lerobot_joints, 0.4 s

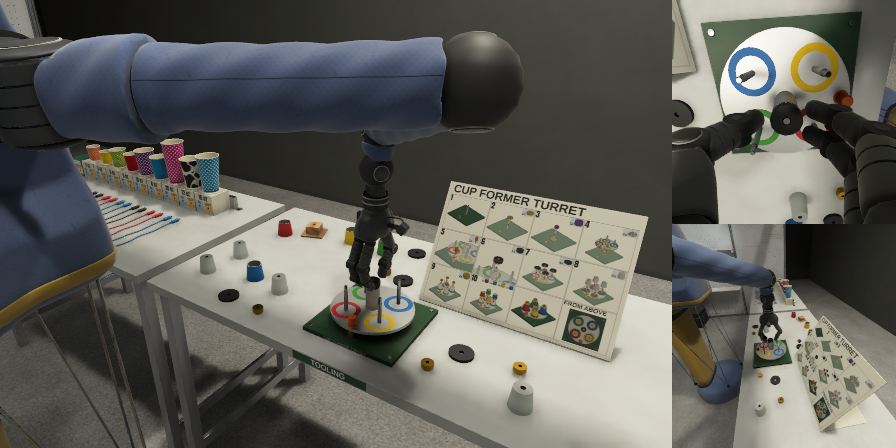R joints 96 65 -115 115 -72 -5 -34, 622 -441 131, -1 0 -100, -99 13 1, 42, tips 0 -33 176, 15 32 178, -15 32 178. Torso joints 830. Base. Camera -248 -944 710, 75 53 -40, 57 -82 -2
{"j1.pos": 96.4, "j2.pos": 64.5, "j3.pos": -114.7, "j4.pos": 114.8, "j5.pos": -72.0, "j6.pos": -5.4, "j7.pos": -33.8, "grip.pos": 28, "thumb_x.pos": 0.0, "thumb_y.pos": -32.9, "thumb_z.pos": 176.3, "index_x.pos": 15.2, "index_y.pos": 31.5, "index_z.pos": 178.1, "middle_x.pos": -15.2, "middle_y.pos": 31.9, "middle_z.pos": 178.4, "t1.pos": 829.9, "forward.pos": 0.0, "left.pos": 0.0, "turn_left.pos": 0.0}

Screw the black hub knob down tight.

{"j1.pos": 96.0, "j2.pos": 63.9, "j3.pos": -115.5, "j4.pos": 114.6, "j5.pos": -71.0, "j6.pos": -6.1, "j7.pos": -78.1, "grip.pos": 28, "thumb_x.pos": 0.0, "thumb_y.pos": -33.0, "thumb_z.pos": 176.3, "index_x.pos": 15.2, "index_y.pos": 31.5, "index_z.pos": 177.3, "middle_x.pos": -15.2, "middle_y.pos": 31.6, "middle_z.pos": 177.6, "t1.pos": 838.8, "forward.pos": 0.0, "left.pos": 0.0, "turn_left.pos": 0.0}
